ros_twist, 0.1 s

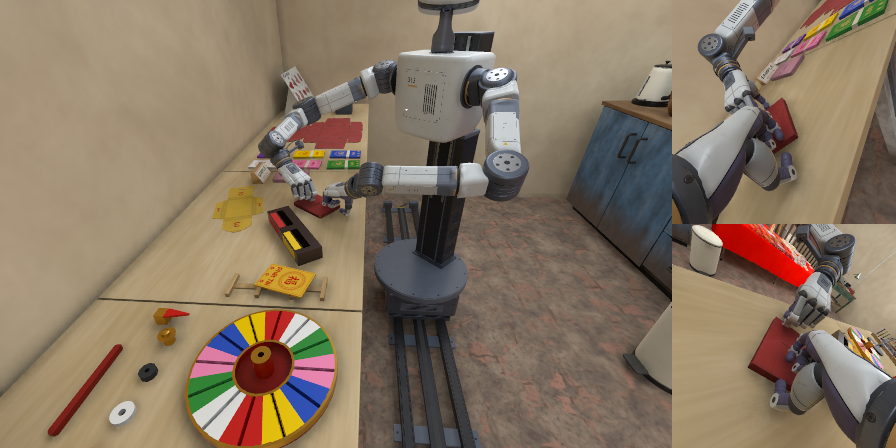R 562 -116 8, -2 15 -99, -10 98 15, 18, tips 17 23 107, 17 69 107, 6 44 74, -10 40 66, -21 39 59. L 522 1 6, 3 -26 -97, -9 96 -26, 12, tips 17 -28 106, 17 -66 108, 6 -43 74, -10 -40 66, -22 -39 60. Base. Camera 1077 698 525, -52 -66 -54, -77 64 -4

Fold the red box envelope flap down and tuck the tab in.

right_twist: {linear: {x: 0.002, y: -0.009, z: 0.019}, angular: {x: 0.13, y: 0.02, z: 0.03}}
right_gripper: {position: 0.017}
right_thumb: {thumb_x: 0.000, thumb_y: 0.000, thumb_z: 0.000}
right_index: {index_x: 0.000, index_y: 0.000, index_z: 0.000}
right_middle: {middle_x: 0.000, middle_y: 0.000, middle_z: 0.000}
right_ring: {ring_x: 0.000, ring_y: 0.000, ring_z: 0.000}
right_little: {little_x: 0.000, little_y: 0.000, little_z: 0.000}
left_twist: {linear: {x: 0.000, y: 0.000, z: 0.000}, angular: {x: 0.00, y: 0.00, z: 0.00}}
left_gripper: {position: 0.013}
left_thumb: {thumb_x: 0.000, thumb_y: 0.000, thumb_z: 0.000}
left_index: {index_x: 0.000, index_y: 0.000, index_z: 0.000}
left_middle: {middle_x: 0.000, middle_y: 0.000, middle_z: 0.000}
left_ring: {ring_x: 0.000, ring_y: 0.000, ring_z: 0.000}
left_little: {little_x: 0.000, little_y: 0.000, little_z: 0.000}
cmd_vel: {linear: {x: 0.000, y: 0.000}, angular: {z: 0.00}}
